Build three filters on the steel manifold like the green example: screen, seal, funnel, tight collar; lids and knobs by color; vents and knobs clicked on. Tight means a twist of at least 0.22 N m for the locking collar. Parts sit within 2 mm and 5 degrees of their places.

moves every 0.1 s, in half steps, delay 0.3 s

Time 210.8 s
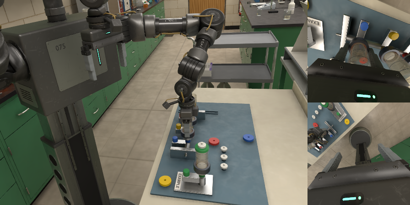C527 R461564428500600500438500421110e426485375 L523659480501600499520500598059e554555520

hold
L500500500
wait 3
L498502500500498500510
L498502500500492500500
L498502500500476502500
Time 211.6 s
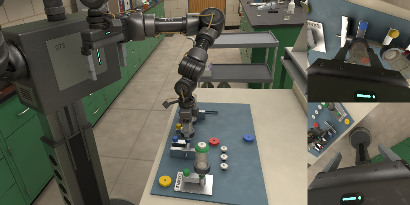C527 R461564428500600500438500421110e427485375 L523659480501600499523501597059e554555520

L498502500500454502500
L500500500500424500500
L500500500500398500500
L500500500500386500500e500500498
L500500500500382500500
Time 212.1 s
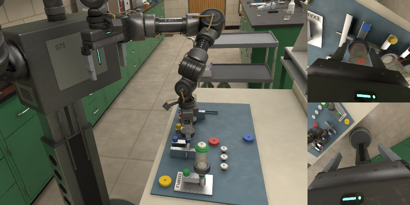C527 R461564428500600500438500421110e427485375 L522659480500600499499501600069e554555520

L500500500500384500500
L500500502500386500500
L500500502500384500500e500500500
L500500500500382500500
L500500498500384500500
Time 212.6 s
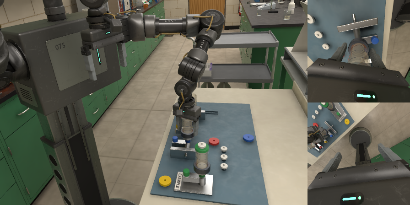C527 R461564428500600500438500421110e427485375 L522659480500600500415500552069e553557521

L498500500500384500500
L500500500500384500500
L500500502502384500500e500502498
L500500500502384500500
L498498498500384500500
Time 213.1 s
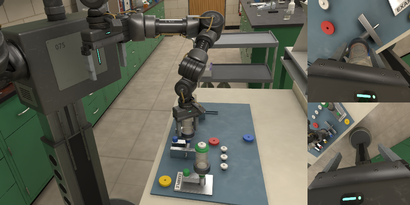C527 R461564428500600500438500421110e427485375 L522659480500600500412500452069e553558521

L498500500500382500500e500502504
L500500500500384500500
L500500500500384500500
L500500500500384500500
L500500500502384500500e500504500
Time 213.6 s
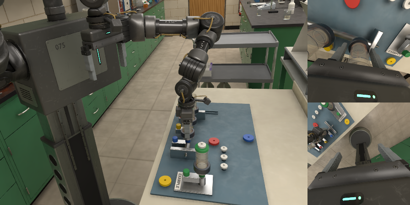C527 R461564428500600500438500421110e427485375 L522659480499600501498501400069e553559522

L500500500502384500500
L498500500500384500500
L498500500500390500500e500504506
L500500500500412500500
L500498500500438500500
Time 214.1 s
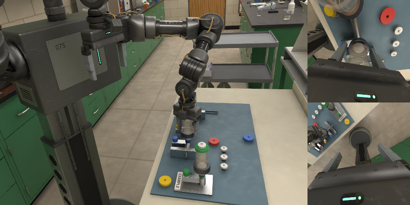C527 R461564428500600500438500421110e427485375 L522659480499600500585501447069e553560523

L500500500500468500500
hold
hold
hold
L500500500500502500483
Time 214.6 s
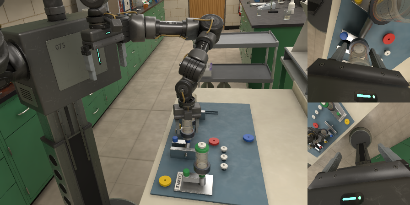C527 R461564428500600500438500421110e427485375 L522659480499600500600501503069e553561524

L500500500500508500500
L500500500500524500500
L500500500500546500500
L498500500500576500500e500494492
L498500500500602500500
L498500500500614500500
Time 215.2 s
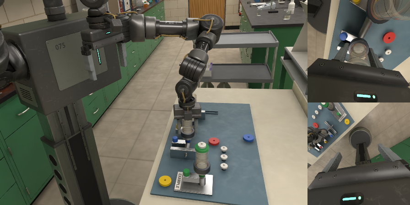C527 R461564428500600500438500421110e427485375 L522659480499600500600501495058e553561524

L498500500500616500500e502494496
L498500500500616500500
L498500500500616500500
L498500500500616500500e502492494
L498498500500616500500
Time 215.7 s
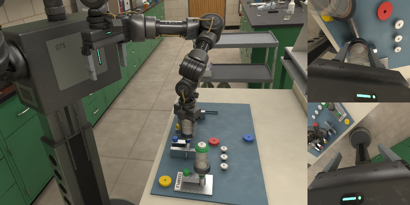C527 R462564428500600500438500421110e427485375 L522659480499600500562501421058e553560523

L498498500500616500500
L498498502500618500500
L498498502500616500500e500490494
L498498502500616500500
L498498502500616500500
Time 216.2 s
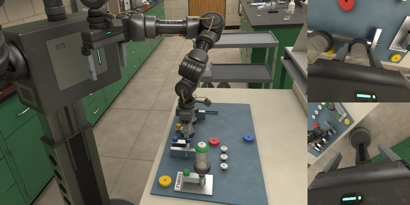C527 R462564428500600500438500421110e427485375 L523660480500600501463501407058e553559521

L498498502500616500500
L500498502500616500500e498496498
L500498502500614500500
L500498502500616500500
L500498502500616500500e500490498
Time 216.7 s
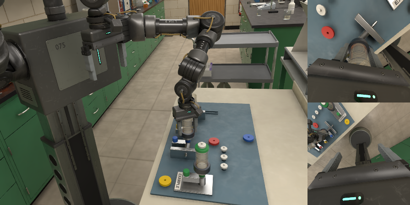C527 R462564428500600500438500421110e427485375 L522660480501600500401501485058e553558521

L500498500500616500500
L500498500500616500500
L500498500500614500500
L500498500500610500500e500490496
L500498500500588500500
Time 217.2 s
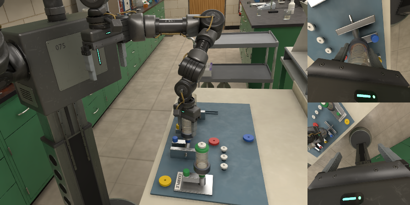C527 R461564428500600500438500421110e426485375 L522660480500600499437501578058e554556520

L500498500500560500500
L500498500500532500500
hold
hold
hold
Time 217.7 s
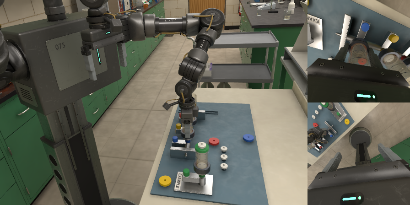C527 R461564428500600500438500421110e427485375 L522660480500600499515501599058e554555520

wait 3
L500496500
hold
hold
L500496500500498500510
L500496500500492498500
L500496500500476498500
L500498500500454500500
L498500500500422502500
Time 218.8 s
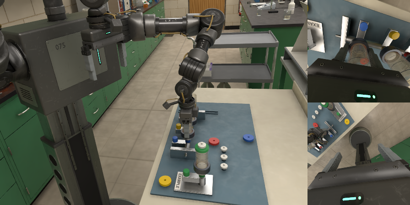C527 R461564428500600500438500421110e427485375 L522660480500600499520501598058e554555520

L498500500500396500500e500504498
L500500502500384500500
L500500500500382500500
L500500500500382500500e500504500
L500500500500382500500
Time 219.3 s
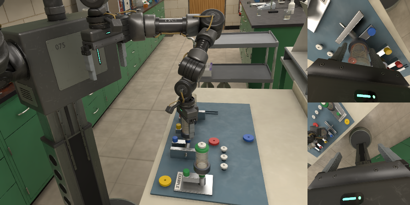C527 R461564428500600500438500421110e427485375 L522659480501600499458501591068e554556520

L500500500500382500500
L498500502500382500500e500502500
L500500500500382500500
L500500500500382500500
L500500500500382500500
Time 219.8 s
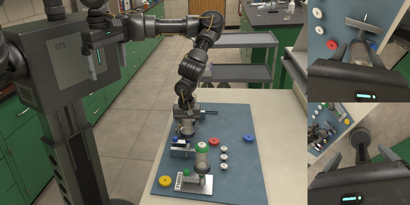C527 R461564428500600500438500421110e427485375 L522659480501600500400501508068e553557521

L498500500500382500500e500502500
L498500500500380500500
L500498500500382500500
L500500500500382500500
L500500500500384500500e500502502
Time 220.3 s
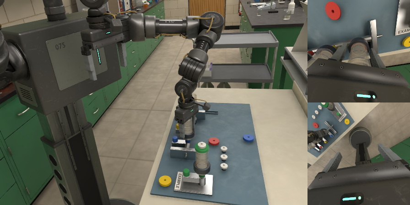C527 R461564428500600500438500421110e427485375 L522659480500600500444500417068e553559522

L498500500500382500500
L498498500500382500500
L500500500502380500500
L500500500500382500500e500502502
L500500500500384500500
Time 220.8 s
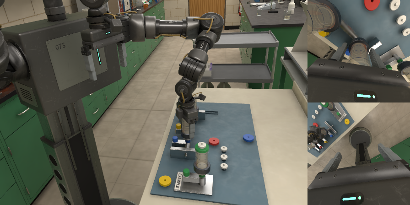C527 R461564428500600500438500421110e427485375 L522659480500600500545500411068e553560523

L500498500500388500500
L500500500500410502500
L500500500500438500500
L500500500500468500500
hold
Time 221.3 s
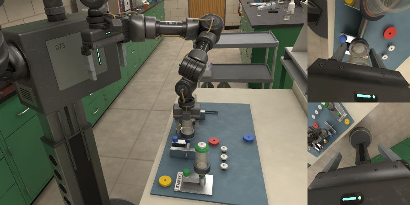C527 R461564428500600500438500421110e427485375 L522659480500600500600500492068e553561524

hold
hold
hold
L498502500
hold
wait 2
